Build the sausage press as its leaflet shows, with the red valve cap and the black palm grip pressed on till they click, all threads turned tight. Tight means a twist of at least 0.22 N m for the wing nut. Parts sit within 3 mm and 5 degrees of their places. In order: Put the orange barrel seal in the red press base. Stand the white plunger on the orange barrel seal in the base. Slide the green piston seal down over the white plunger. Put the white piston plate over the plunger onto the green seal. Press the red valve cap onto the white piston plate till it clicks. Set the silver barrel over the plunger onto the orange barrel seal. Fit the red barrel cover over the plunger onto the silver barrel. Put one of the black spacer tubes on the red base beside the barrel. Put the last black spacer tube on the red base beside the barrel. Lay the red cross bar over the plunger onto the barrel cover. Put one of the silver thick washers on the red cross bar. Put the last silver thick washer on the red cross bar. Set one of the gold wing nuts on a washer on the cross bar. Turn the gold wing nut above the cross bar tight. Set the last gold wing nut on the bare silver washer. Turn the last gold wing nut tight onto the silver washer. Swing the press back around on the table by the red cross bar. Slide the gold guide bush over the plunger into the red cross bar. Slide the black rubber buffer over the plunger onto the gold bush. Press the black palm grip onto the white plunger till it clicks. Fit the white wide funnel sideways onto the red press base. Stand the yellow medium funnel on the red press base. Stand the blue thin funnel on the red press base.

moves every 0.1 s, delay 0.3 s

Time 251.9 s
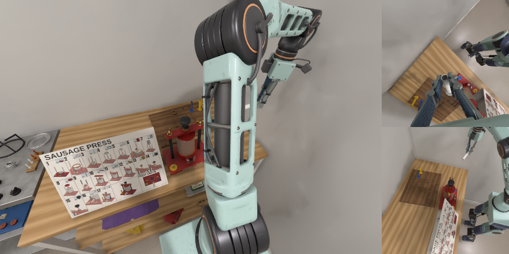C545 R574589379491600501484500401018e517516318

B500502500
B500505500
B500509500
R499499500 B500513500
B500516500
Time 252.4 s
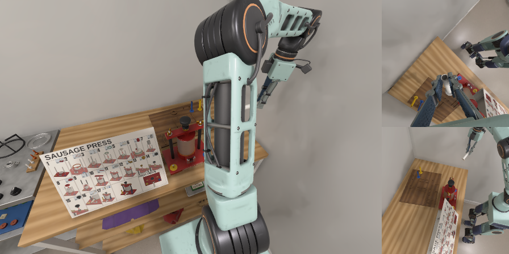C545 R574589379491600501484500401018e517516318

B500520500
B500523500
B500526500
B500528500
B500531500
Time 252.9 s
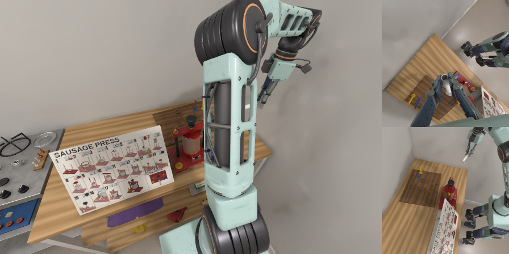C545 R574589379491600501484500401018e518516318

B500532500
B500534500
B500536500
B500538500
B500539500
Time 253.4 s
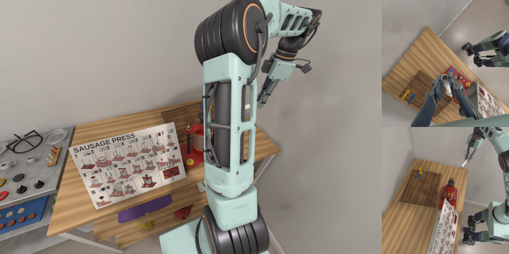C545 R574589379491600501484500401018e519516318

B500539500
B500539500
B500538500
B500538500
B500537500
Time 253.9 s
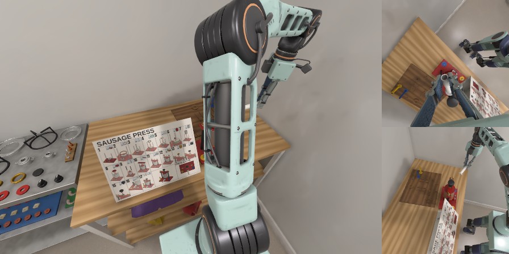C545 R574589379491600501484500401018e519516318

B500536500
B500534500
B500532500
B500530500
B500528500
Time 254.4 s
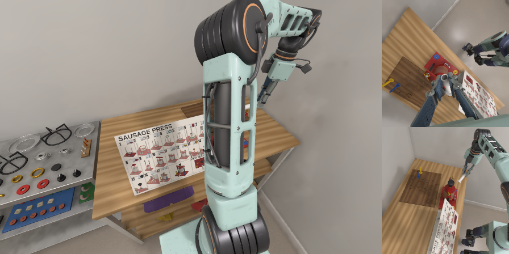C545 R574589379491600501484500401018e519516318

B500524500
B500521500
B500518500
B500515500
B500511500
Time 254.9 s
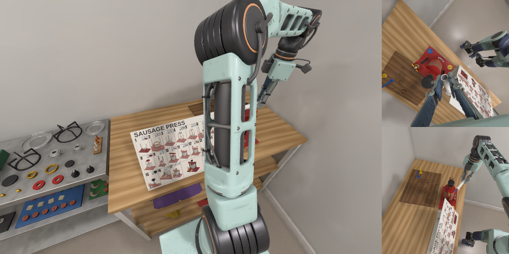C545 R574589379491600501484500401018e518516318

B500508500
hold
hold
hold
hold
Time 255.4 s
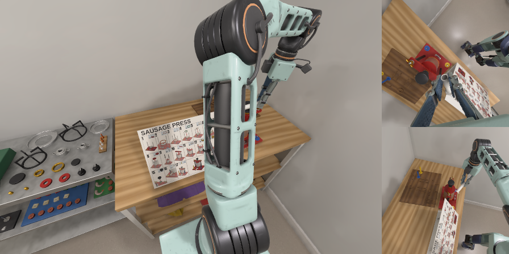C545 R574589379491600501484500401018e518516318

hold
R505490495500503501500
R512483490500507502500
R524489482501512504500
R532503476502515506500
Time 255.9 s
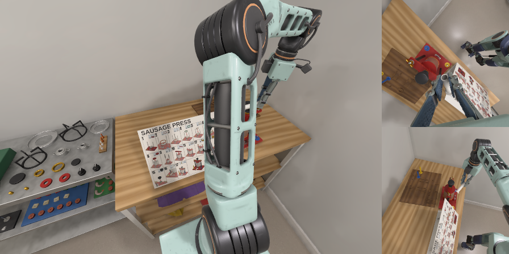C545 R574589379491600501483500401018e517516318

R532520476503517508500
R526532481503517508500
R518543488504517507500
R511548494504517507500e510509511
R506551497505517506500e509511514
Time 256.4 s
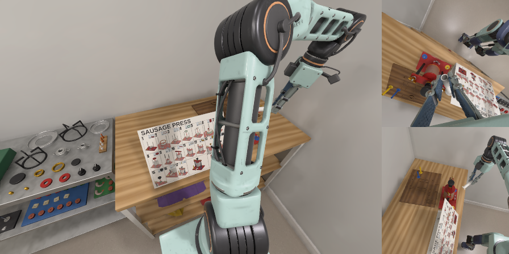C545 R588590369481598508459499409018e525515317

R504554500505517506500
R502553501506516506500
R501551501507516506500
R500550503507517506500
R498549505508517505500e514515513
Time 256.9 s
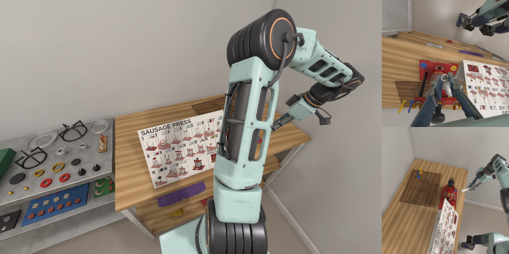C545 R593617367473593523433499426018e533521324

R496549506508516504500e514517514
R494547506508514504500e515518513
R495537505506511503500
R497526504504508502500
R498512502
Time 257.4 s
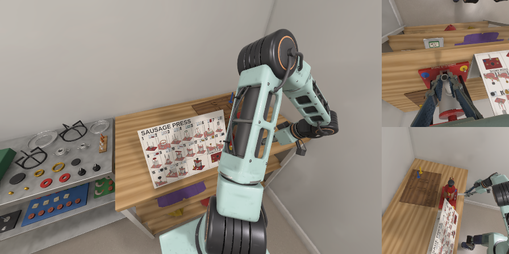C545 R592644369473585544414499450018e541528330

hold
hold
hold
hold
R500500500
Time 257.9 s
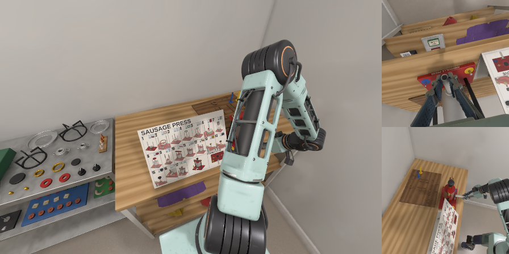C545 R591654370476582551409499458018e546534334

R500503501
R499507503
R499509503
R500509501
R500509500
R500509500
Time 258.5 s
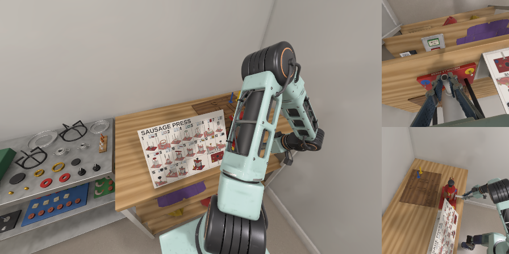C545 R590656371476582551409499458018e546534335

R500509500
R500509500
R500509500
R500509500
R500508500
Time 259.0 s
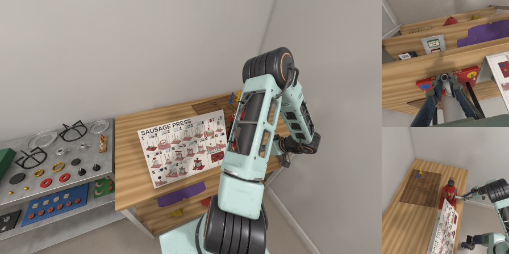C545 R590661371476582551409499458018e548538337

R500508500
R500506500
hold
hold
hold
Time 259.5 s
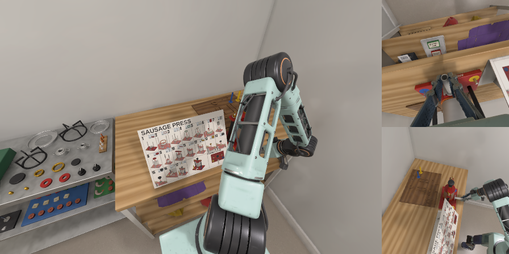C545 R590665371476582551409499458018e550541338

R500500500500500500511
hold
hold
hold
R500494500499499500500
R500482500499498499500
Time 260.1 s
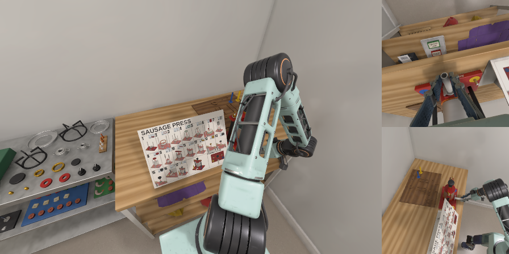C545 R590665371476582551409499458030e550541338

R499469501497495498500e484481492
R498460501495491497500e478479491
R496454503494486497503
R495450504495483497500
R495448504495482497500
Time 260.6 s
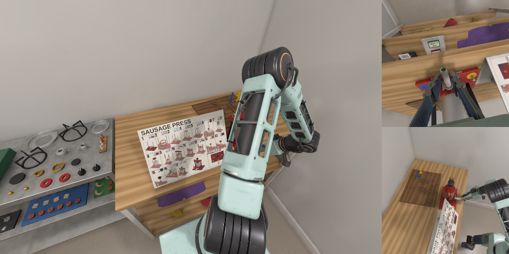C545 R590658371475584548411500455029e546537336

R496448505494482496500
R498448507494483494500e483488491
R500450509493484493500
R500452511493485492500
R501455513493486491500
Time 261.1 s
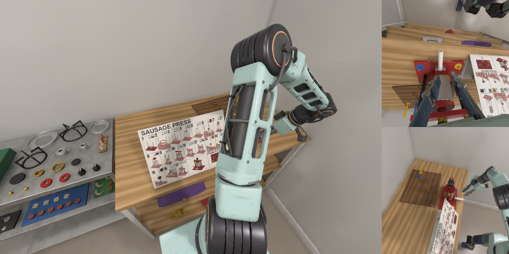C545 R588634373470589533426500433032e536525329

R499458516494485491500
R496463520495484491500
R493470525496484492500
R489477531497484492500
R488485531498485493500
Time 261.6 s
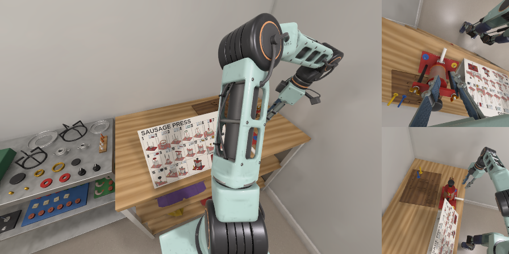C545 R588606379479597512451500413032e529522326

R489494526498488495500e495513513
R493499517499493497500
R497501508
hold
hold
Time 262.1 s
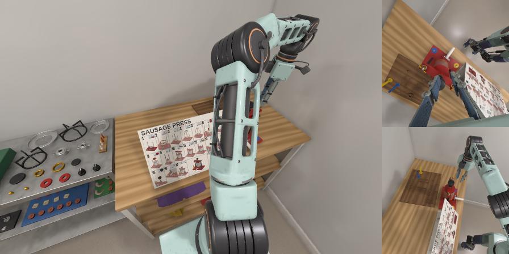C545 R583595393491600502476499403032e526527331

hold
hold
B500497500
B500492500
B500486499
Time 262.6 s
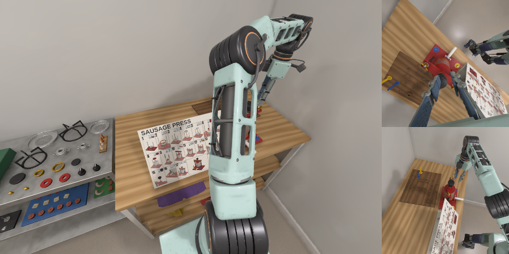C545 R582595395492600501478500402032e526528332

B500481499
B500476499
B500473499
B500469499
B501467499
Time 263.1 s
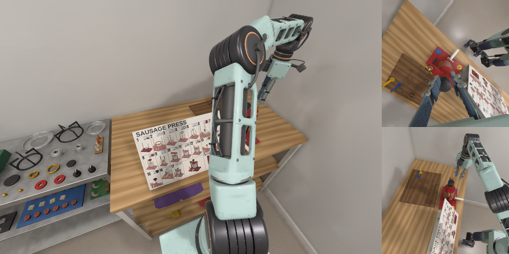C545 R582595395492600502478500402032e526528332

B501465499
B500464499
B500463499
B500464499
B500466499
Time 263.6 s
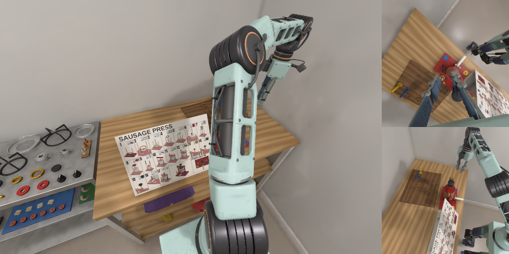C545 R582595395492600501478500402032e524528331

B500469499
B500473499
B500476499
B500481499
B501486499
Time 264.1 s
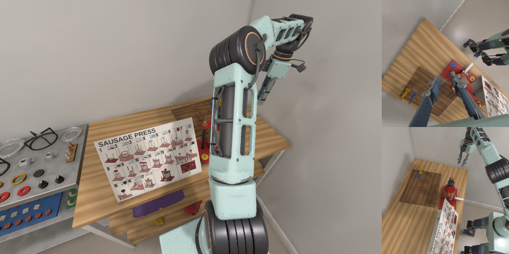C545 R582595395492600501478500402032e526528332

B501492500
hold
hold
hold
hold
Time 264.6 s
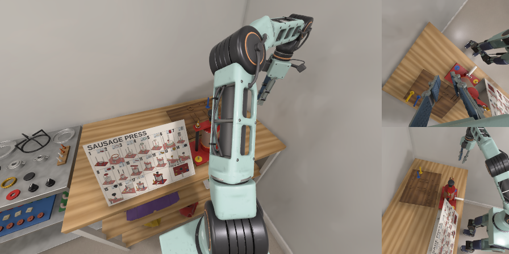C545 R582595395492600501478500402032e526528332

R500499501
R497490504499496497500
R494481508499492494500
R490479513499488492500
R487481518499485491500
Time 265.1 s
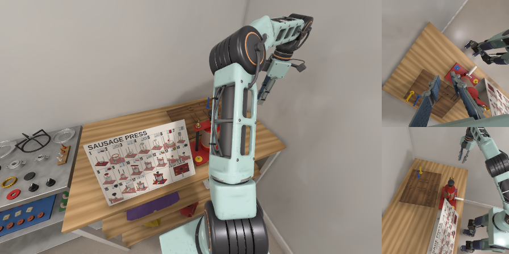C545 R582594396492600501479500402032e526528332

R485488523499484491500
R483493526500484491500
R481497528501484491500
R480500530502483491500
R482504531502483491500
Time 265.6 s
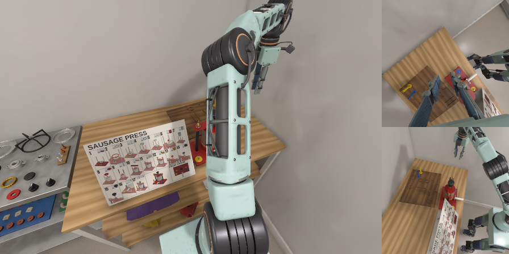C545 R576585405508600500504499400032e522529333

R484508530502483492500
R485512529503483492500
R485514528504484492500
R486516528505484492500e480505501
R488519528505483492500
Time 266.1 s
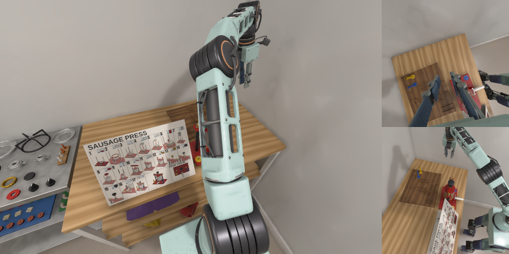C545 R566587421523597508535499406032e515533336

R489521528506483492500
R489522528507484492500
R489522527507484493500
R489524527507484493500
R490525528508484493500
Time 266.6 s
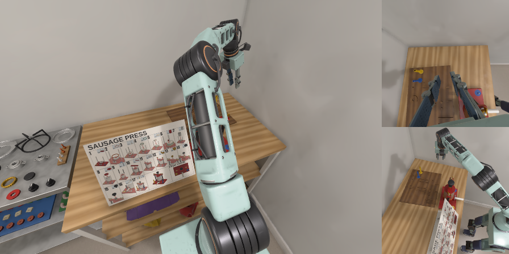C545 R559597436532591525562500422032e505535337

R489525528508483494500
R490524528508483495500
R491525529509484495500
R491525529509484496500
R492526529508483497500
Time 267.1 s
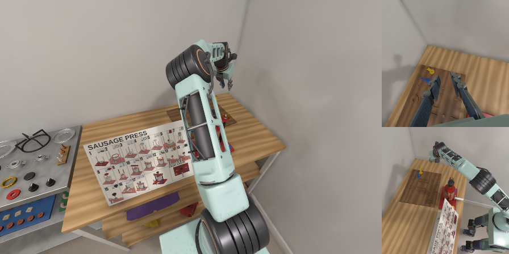C545 R553610451532583547583500444032e501537337

R493527531508482498500
R494527532509483498500
R495527534509483499500
R497528535508483499500
R502530537509483500500
